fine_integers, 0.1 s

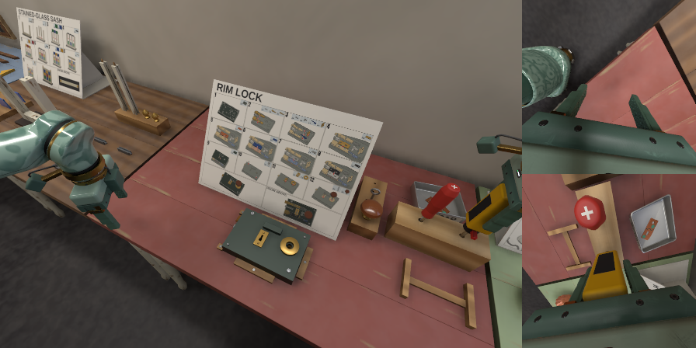R 422 -454 159, 0 0 -100, 89 -46 0, 50. L 478 333 96, 0 0 -100, 98 17 0, 76. Base. Head 0 48. Camera 163 0 565, 67 0 -74, 0 -100 0
42213,-45355,15923,-26876,-16258,53,5018,47805,33290,9605,-20174,-24057,-74,7600,0,0,0,-5,8378

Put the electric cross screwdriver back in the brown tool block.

42236,-45348,15881,-26876,-16259,55,7388,47818,33311,9586,-20171,-24058,-70,7600,-3,-16,1,-5,8378
